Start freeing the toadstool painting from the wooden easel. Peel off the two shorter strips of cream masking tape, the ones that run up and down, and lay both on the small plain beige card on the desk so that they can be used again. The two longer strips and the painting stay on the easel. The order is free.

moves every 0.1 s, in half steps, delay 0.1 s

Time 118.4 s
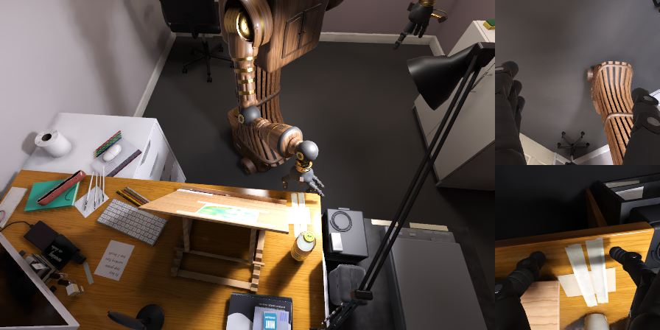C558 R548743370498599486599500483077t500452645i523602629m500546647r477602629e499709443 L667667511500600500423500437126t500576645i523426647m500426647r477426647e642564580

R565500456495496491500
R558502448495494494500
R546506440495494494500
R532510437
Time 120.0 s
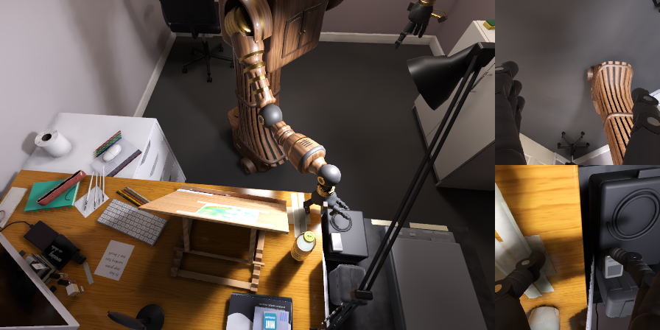C558 R567747346506598482599492489076t500452645i523602629m500546646r477602629e518694428 L667667512500600500423500437126t500576645i523426647m500426647r477426647e642564580

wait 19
Rt500500501
hold
hold
R499508501
hold
hold
hold
hold
hold
hold
Rt500501500
hold
hold
hold
hold
hold
hold
Rt500500499
hold
hold
R503502500500500503500t500494500m500506500
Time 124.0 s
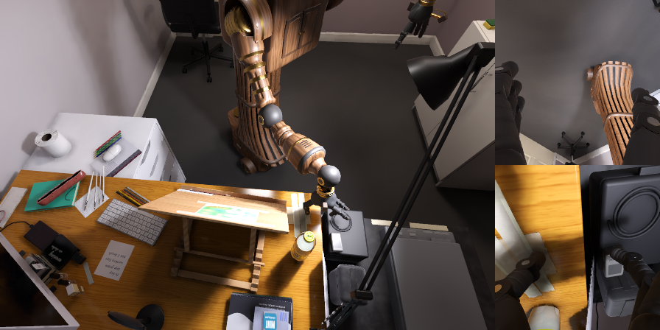C558 R567747345506598482599492489076t500452644i523602629m500546646r477602629e518694428 L667667511500600500423500437126t500576645i523426647m500426647r477426647e642564580

R508498500500500506500t500485500m500514500
R510498499501500510500t500482500m500513500
R507500499502500511500t500490500
R508500500501500513500t500497500
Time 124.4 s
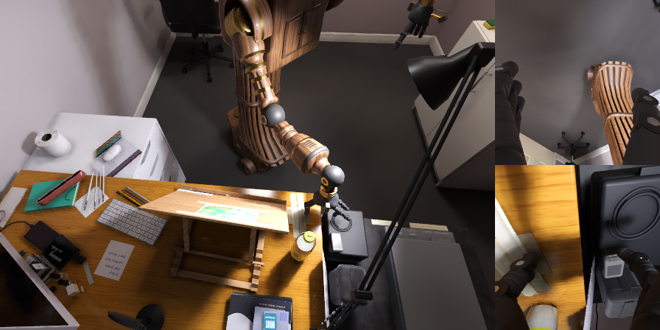C558 R569747345501598482599497489099t500441645i523602629m500557647r477602629e521692427 L667667511500600500423500437126t500576645i523426647m500426647r477426647e642564580

R507504502501500513500
R507504499501500513500
R507506499501500513500
R508506500501500510500
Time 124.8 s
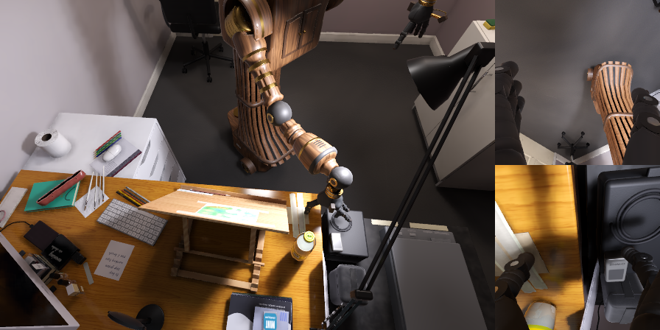C558 R570748345491598483599507489104t500438645i523602629m500560646r477602629e527687426 L667667511500600500423500437126t500576645i523426647m500426647r477426647e642564581

R507506499501500507500
R503508500
R500508500
hold
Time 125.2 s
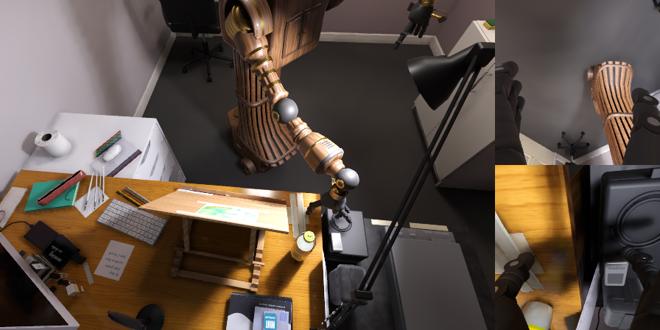C558 R571750345485598484599513489104t500438645i523602629m500560646r477602629e531683424 L667667511500600500423500437126t500576645i523426647m500426647r477426647e642564580

R496500501
R490500501
R486500499
R486500499
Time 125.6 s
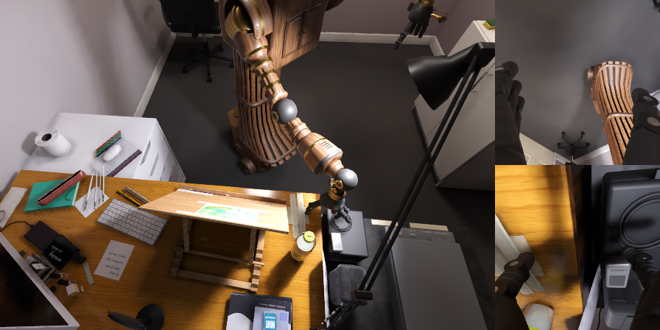C558 R570750345486598484599513489104t500438645i523602629m500560646r477602629e531684425 L667667511500600500423500437126t500576645i523426647m500426647r477426647e642564580

R486500499
R486500499
R489500499
R493500501
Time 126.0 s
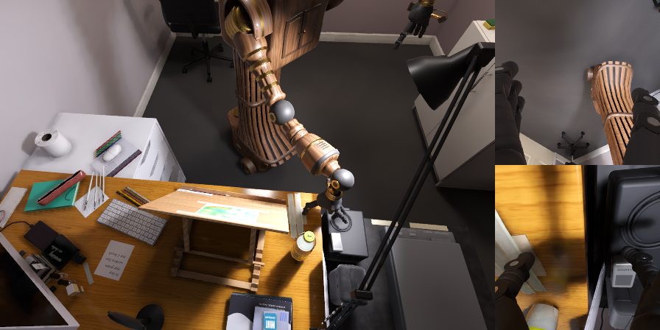C558 R567750345486598484599513489104t500438645i523602629m500560646r477602629e528686425 L667667511500600500423500437126t500576645i523426647m500426647r477426647e642564580

hold
hold
hold
R500480503500500497500
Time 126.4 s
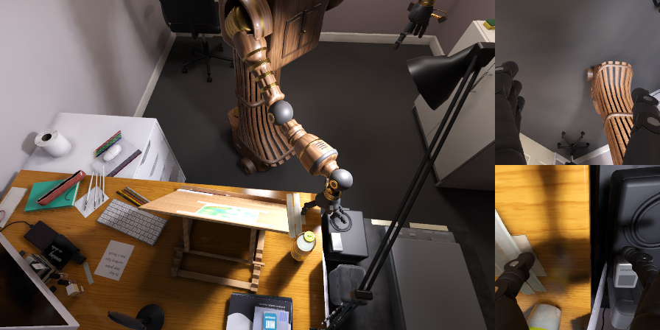C558 R566751345485598484599513489104t500438645i523602629m500560646r477602629e527686425 L667667511500600500423500437126t500576645i523426647m500426647r477426647e642564580

R500458506497500494500
R499444520496500493500
R496440538495500491500
R494440553492500491500
